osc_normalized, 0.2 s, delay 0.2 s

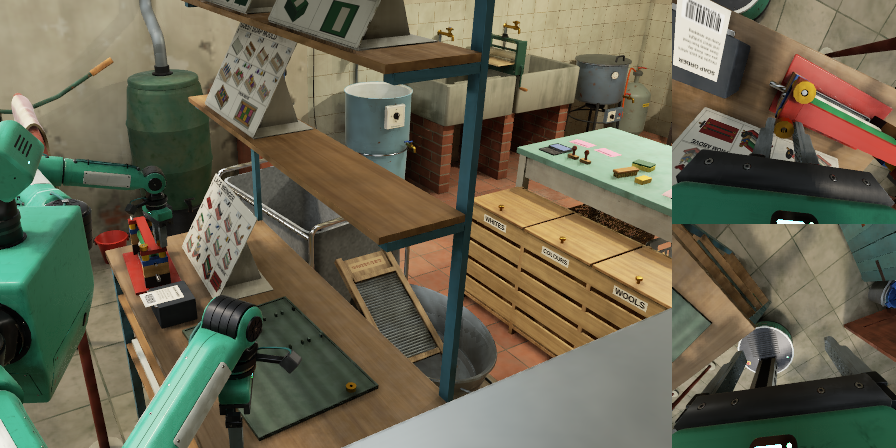R 506 -279 1186, 0 0 -100, 0 -100 0, 110. L 165 711 1026, -1 -1 -100, -62 79 0, 26. Base. Camera 621 -1097 1957, 5 90 -44, 100 -5 0

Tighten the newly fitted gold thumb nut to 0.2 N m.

[-0.001, 0.002, 0.001, 0.000, 0.000, 0.000, -1.00, 0.001, 0.003, -0.001, 0.000, 0.010, 0.500, 0.30, 0.000, 0.000, 0.000]
